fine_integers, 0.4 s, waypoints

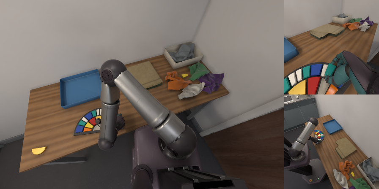R 263 321 44, 45 39 -80, 62 -78 -4, 27, tips 15 18 124, 14 75 125, 6 45 63, -10 43 56, -22 42 51. Base. Camera 7 152 803, 49 -4 -87, -7 -100 0
26292,32059,4407,-26247,-8922,-8480,2741,1476,1757,12428,1427,7469,12499,624,4527,6289,-1037,4309,5580,-2198,4182,5113,0,0,0

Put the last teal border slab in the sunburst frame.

26284,32186,3566,-26376,-8740,-8491,1208,1553,3243,12195,1615,6093,12236,625,4401,6327,-1058,4342,5554,-2131,4093,5187,32,-53,-6
